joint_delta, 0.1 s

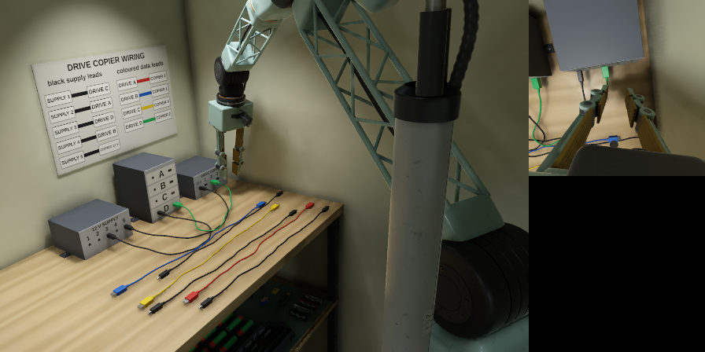R joints 4 44 81 3 46 -13, 981 -51 89, 17 2 -99, 13 -99 0, 40. Torso joints 39. Base. Camera -292 537 613, 81 -46 -37, -51 -86 -5

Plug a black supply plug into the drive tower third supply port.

R508482535467487668500 B500500500
